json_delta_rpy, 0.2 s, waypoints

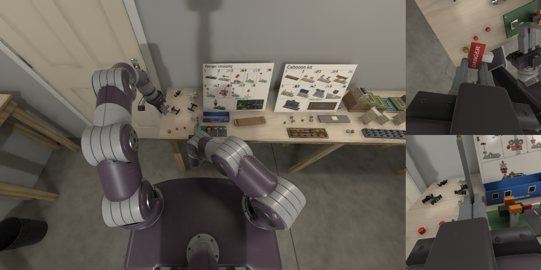R 520 31 66, 100 -4 -1, -4 -100 0, 6. L 545 216 179, -1 -24 -97, -55 -81 21, 20. Base. Head 0 60. Camera 10 2 859, 49 0 -87, 0 -100 0

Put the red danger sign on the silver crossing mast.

{"right": {"position": {"x": -0.2, "y": -0.1, "z": -4.4}, "rotation": {"roll": 0.0, "pitch": 0.1, "yaw": 0.1}, "grip": 0.00}, "left": {"position": {"x": 0.0, "y": 0.1, "z": 0.0}, "grip": 0.00}, "base": {"forward": 0.0, "left": 0.1, "turn_left": 0.0}, "head": {"pan": 0.1, "tilt": -0.2}}
